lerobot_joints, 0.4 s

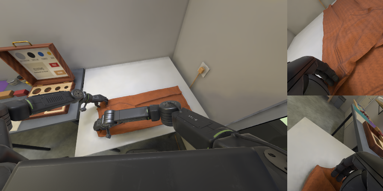R joints 48 -9 -98 77 -136 44 -171, 299 253 801, 0 0 -100, 7 100 0, 40, tips 13 13 105, 18 65 106, 3 65 106, -11 66 102, -24 68 92. L joints 69 59 -111 83 130 -27 -72, 480 285 800, -1 0 -100, -46 89 0, 39, tips 13 -13 104, 17 -65 105, 3 -65 105, -11 -66 103, -23 -68 92. Torso joints 781. Base. Head -3 56. Camera 124 -1 1439, 55 -3 -83, -5 -100 0
{"right_j1.pos": 48.2, "right_j2.pos": -9.1, "right_j3.pos": -97.9, "right_j4.pos": 76.7, "right_j5.pos": -135.7, "right_j6.pos": 44.4, "right_j7.pos": -171.4, "right_grip.pos": 49, "right_thumb_x.pos": 12.9, "right_thumb_y.pos": 13.2, "right_thumb_z.pos": 104.6, "right_index_x.pos": 17.6, "right_index_y.pos": 65.4, "right_index_z.pos": 105.6, "right_middle_x.pos": 3.3, "right_middle_y.pos": 65.3, "right_middle_z.pos": 105.5, "right_ring_x.pos": -10.7, "right_ring_y.pos": 66.0, "right_ring_z.pos": 101.9, "right_little_x.pos": -23.6, "right_little_y.pos": 67.5, "right_little_z.pos": 92.1, "left_j1.pos": 69.2, "left_j2.pos": 58.7, "left_j3.pos": -111.0, "left_j4.pos": 83.0, "left_j5.pos": 129.7, "left_j6.pos": -26.7, "left_j7.pos": -72.4, "left_grip.pos": 49, "left_thumb_x.pos": 12.7, "left_thumb_y.pos": -13.4, "left_thumb_z.pos": 104.5, "left_index_x.pos": 17.4, "left_index_y.pos": -65.0, "left_index_z.pos": 105.1, "left_middle_x.pos": 3.4, "left_middle_y.pos": -65.5, "left_middle_z.pos": 105.2, "left_ring_x.pos": -10.9, "left_ring_y.pos": -66.2, "left_ring_z.pos": 102.6, "left_little_x.pos": -23.2, "left_little_y.pos": -67.8, "left_little_z.pos": 92.0, "t1.pos": 781.3, "forward.pos": 0.0, "left.pos": 0.0, "turn_left.pos": 0.0, "pan.pos": -3.0, "tilt.pos": 56.1}

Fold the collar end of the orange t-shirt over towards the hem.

{"right_j1.pos": 48.0, "right_j2.pos": -9.3, "right_j3.pos": -98.1, "right_j4.pos": 76.0, "right_j5.pos": -135.6, "right_j6.pos": 43.8, "right_j7.pos": -171.7, "right_grip.pos": 49, "right_thumb_x.pos": 13.0, "right_thumb_y.pos": 12.9, "right_thumb_z.pos": 104.6, "right_index_x.pos": 17.6, "right_index_y.pos": 65.4, "right_index_z.pos": 105.1, "right_middle_x.pos": 3.3, "right_middle_y.pos": 65.7, "right_middle_z.pos": 105.4, "right_ring_x.pos": -10.7, "right_ring_y.pos": 65.8, "right_ring_z.pos": 101.9, "right_little_x.pos": -23.6, "right_little_y.pos": 67.4, "right_little_z.pos": 92.1, "left_j1.pos": 68.0, "left_j2.pos": 58.2, "left_j3.pos": -110.2, "left_j4.pos": 82.0, "left_j5.pos": 130.2, "left_j6.pos": -26.6, "left_j7.pos": -73.4, "left_grip.pos": 49, "left_thumb_x.pos": 12.7, "left_thumb_y.pos": -13.2, "left_thumb_z.pos": 104.1, "left_index_x.pos": 17.8, "left_index_y.pos": -65.2, "left_index_z.pos": 105.1, "left_middle_x.pos": 3.4, "left_middle_y.pos": -65.1, "left_middle_z.pos": 105.3, "left_ring_x.pos": -10.9, "left_ring_y.pos": -66.0, "left_ring_z.pos": 102.5, "left_little_x.pos": -23.1, "left_little_y.pos": -67.7, "left_little_z.pos": 92.2, "t1.pos": 781.2, "forward.pos": -0.1, "left.pos": 0.0, "turn_left.pos": 0.0, "pan.pos": -3.0, "tilt.pos": 56.1}
